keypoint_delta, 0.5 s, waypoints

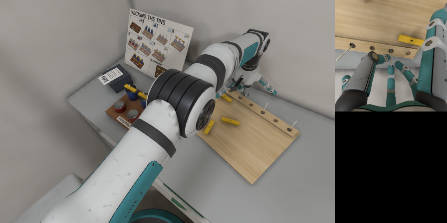R 258 599 541, 10 99 12, 9 -13 99, 18, tips 0 -17 147, 109 -35 133, 10 14 147, -10 13 147, -113 -37 129. Base. Camera 672, -10 80 60, 99 12 0

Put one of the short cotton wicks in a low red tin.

R500500500502498516498502484t500509500i503499497m494492500r506493500l500500500 B500500500
